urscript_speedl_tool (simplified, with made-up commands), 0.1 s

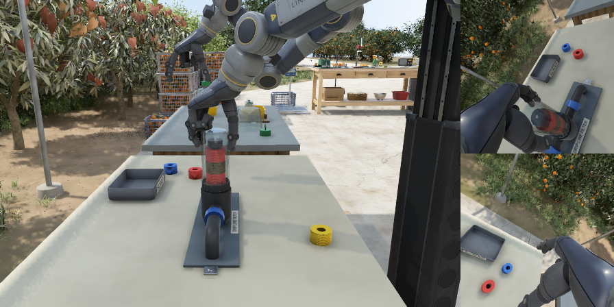R -121 74 1073, 0 100 0, -98 0 19, 96, tips 15 -12 123, 23 106 124, 6 106 125, -10 40 66, -21 39 60. L -33 182 730, 0 100 -1, 83 -1 -56, 64, tips 15 -7 124, 24 -86 125, 6 -86 126, -10 -41 66, -21 -40 59. Base. Camera 369, 0 27 96, 100 1 0

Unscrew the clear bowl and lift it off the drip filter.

right: speedl(in_tool([0.000, 0.000, 0.000, 0.00, 0.00, 0.00]), a=5)
right: rq_move(0)
right: set_thumb([0.000, 0.000, 0.000])
right: set_index([0.000, 0.000, 0.000])
right: set_middle([0.000, 0.000, 0.000])
right: set_ring([0.000, 0.000, 0.000])
right: set_little([0.000, 0.000, 0.000])
left: speedl(in_tool([0.001, 0.002, 0.005, 0.00, -0.03, 1.00]), a=5)
left: rq_move(87)
left: set_thumb([0.000, 0.000, 0.000])
left: set_index([0.000, 0.000, 0.000])
left: set_middle([0.000, 0.000, 0.000])
left: set_ring([0.000, 0.000, 0.000])
left: set_little([0.000, 0.000, 0.000])
set_base([0.000, 0.000, 0.00])
